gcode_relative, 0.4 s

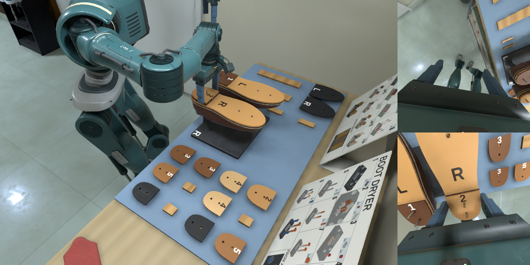R 369 -171 188, 1 0 -100, -56 -83 0, 75. L 378 230 279, 1 1 -100, 30 -95 0, 92. Base. Camera 348 -972 786, -1 72 -70, 100 1 0

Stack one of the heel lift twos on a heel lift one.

T1 G91 G1 X-0.1 Y0.1 Z-2.6 A0.0 B0.0 C0.0 S90.5
